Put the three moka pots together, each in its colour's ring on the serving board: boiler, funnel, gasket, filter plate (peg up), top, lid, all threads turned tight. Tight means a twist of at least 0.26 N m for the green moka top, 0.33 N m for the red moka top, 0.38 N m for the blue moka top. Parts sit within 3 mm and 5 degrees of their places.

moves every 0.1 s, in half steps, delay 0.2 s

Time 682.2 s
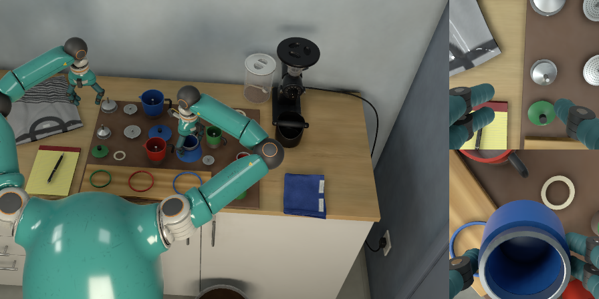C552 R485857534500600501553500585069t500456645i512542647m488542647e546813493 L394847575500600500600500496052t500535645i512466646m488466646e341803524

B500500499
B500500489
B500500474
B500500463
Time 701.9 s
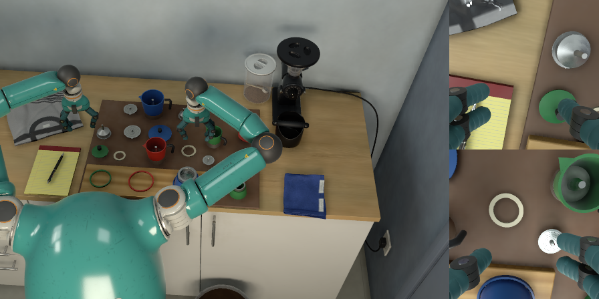C552 R486861550500600500599500513057t500462645i512537646m488537646e542811501 L384863559500600500599500514060t500539646i512462647m488462647e326808512

hold
hold
hold
hold
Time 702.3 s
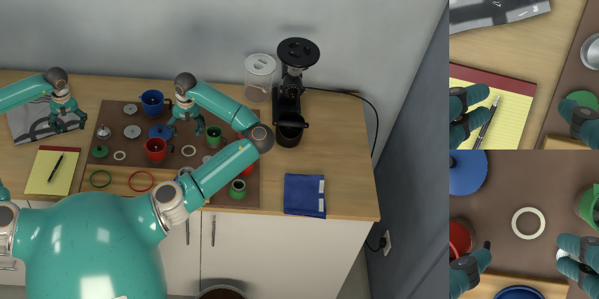C552 R482861552500600500599500517057t500462645i512537646m488537646e539811505 L379863557500600500599500517060t500539646i512462647m488462647e324808508

R504500505
R528498524
R553496548
R572498564
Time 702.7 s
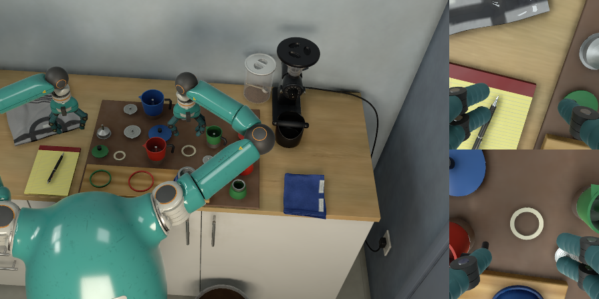C552 R484861554500600500599500517057t500462645i512537646m488537646e540811504 L379863557500600500599500517060t500539646i512462647m488462647e324808508

R582500574
R585506579
R585514579
R586522576
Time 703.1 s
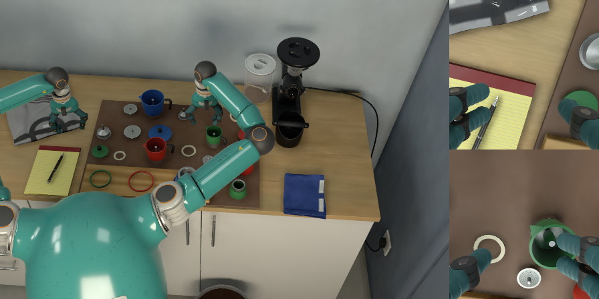C552 R501861570499600499599501517057t500462645i512537646m488537646e539813506 L380863557500600500599500517060t500539646i512462647m488462647e324808508

R584526577
R583532576e468516541
R578538572e460518547
R564538560e459522545
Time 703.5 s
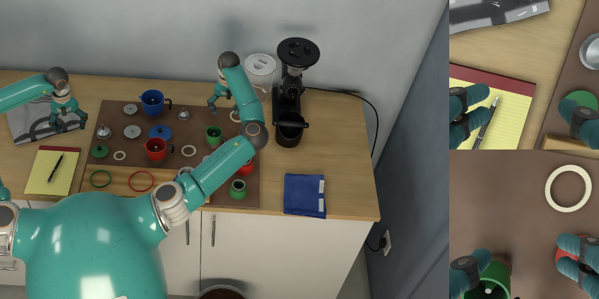C552 R520867587499600499599501517057t500462645i512537646m488537646e533817514 L380863557500600500599500517060t500539646i512462647m488462647e324808508

R549534546e458520541
R526522525
R507506510
R501500502
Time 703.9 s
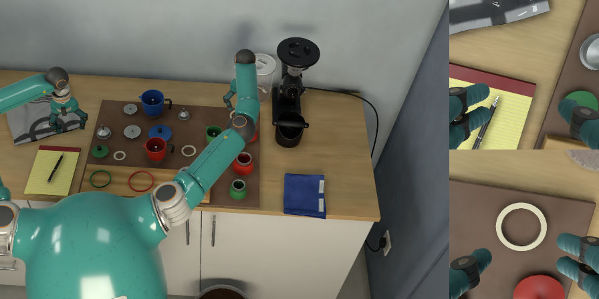C552 R530873597499600499599501517057t500462645i512537646m488537646e525821523 L379863557500600500599500517060t500539646i512462647m488462647e324808508

hold
R498504501
R494522502
R490540503500500497500
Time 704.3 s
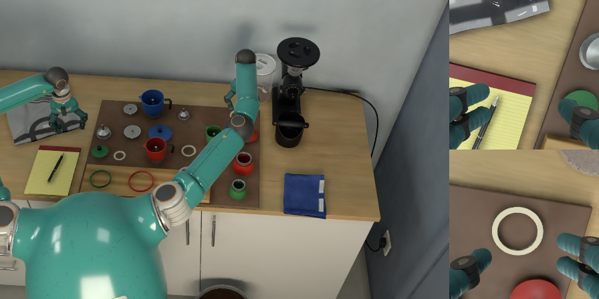C552 R531874597500600500599500517057t500462645i512537646m488537646e525821523 L379863557500600500599500517060t500539646i512462647m488462647e324808508

R490542503
R494534502
R497524502
R498518501
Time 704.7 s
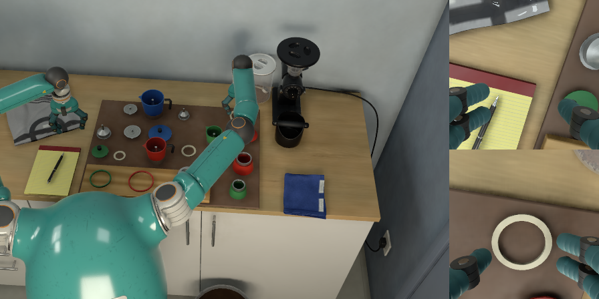C552 R529882598501600500599499517057t500462645i512537646m488537646e526824523 L379863557500600500599500517060t500539646i512462647m488462647e324808508

R500508500
hold
hold
Rt500508500i500492500m500492500
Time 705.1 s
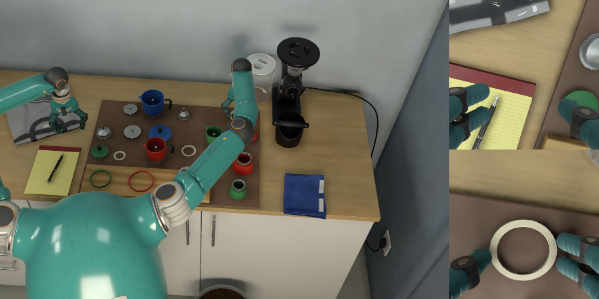C552 R529884598501600500599499517057t500462645i512537646m488537646e526825523 L379863557500600500599500517060t500539646i512462647m488462647e324808508

R500500500500502500500t500512500i500488500m500488500
Rt500512500i500488500m500488500
Rt500502500i500499500m500499500
Rt500502499i500499499m500499499
Rt500506498i500496499m500496499
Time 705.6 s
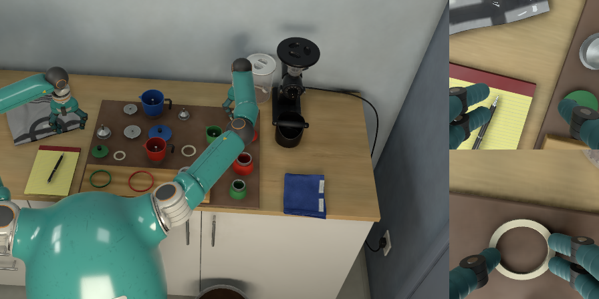C552 R529884598501600500599499516042t500471645i512529647m488529646e526825523 L379863557500600500599500517060t500539646i512462647m488462647e324808508

Ri500496499m500496499
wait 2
R499496498
R490468490500498500500
R478436477500496500500
R457422455500494500500
R437426437500492500500
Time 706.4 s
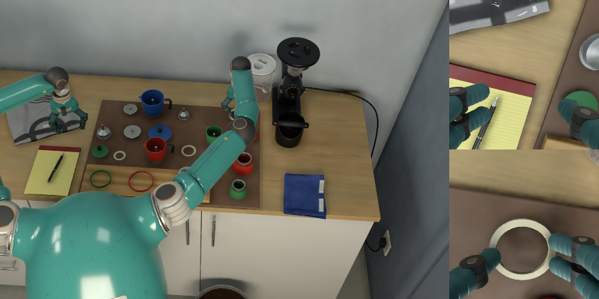C552 R527879596501600500599499517042t500471645i512529647m488530646e527824522 L380863557500600500599500517060t500539646i512462647m488462647e324808508

R428436426498490501500
R423446422500490503500
R419456420500490503500
R417462417498490501500
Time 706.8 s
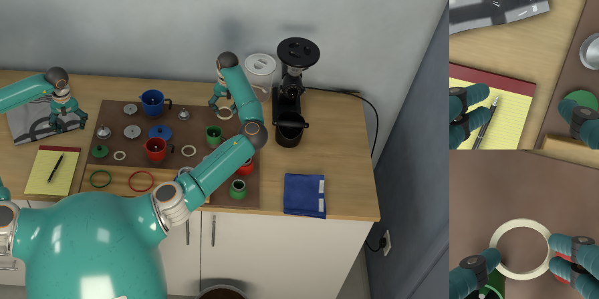C552 R511863580501600501597499524042t500471645i512529647m488530646e537814510 L379863557500600500599500517060t500539646i512462647m488462647e324808508

R416468416498490501500
R416472416497490502500
R414474414497488502500e502482489
R413476415498488501500
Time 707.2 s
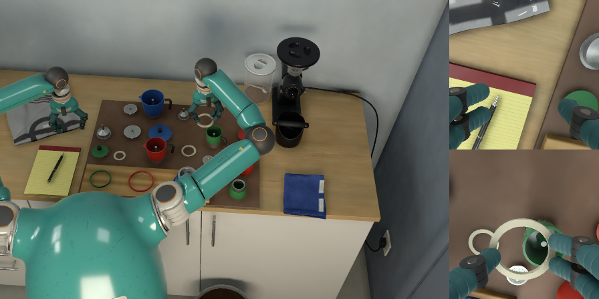C552 R493855561501600501595499532042t500471645i512529647m488530646e540811504 L379863557500600500599500517060t500539646i512462647m488462647e324808508

R412476414498490501500
R413478415497490502500
R413482415497490502500
R413484415498490501500
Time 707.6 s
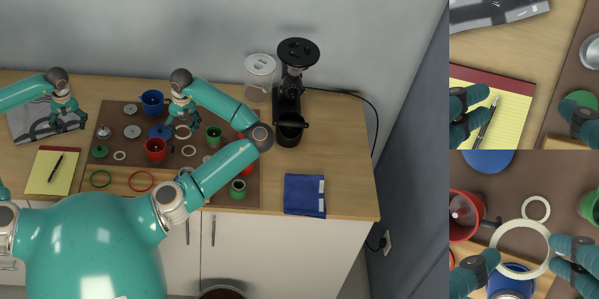C552 R477850545501600501592499538042t500471645i512529647m488530646e539808504 L379863557500600500599500517060t500539646i512462647m488462647e324808508

R424488424498490501500e465478530
R441492439498492501500e469480525
R466496468
R488498491
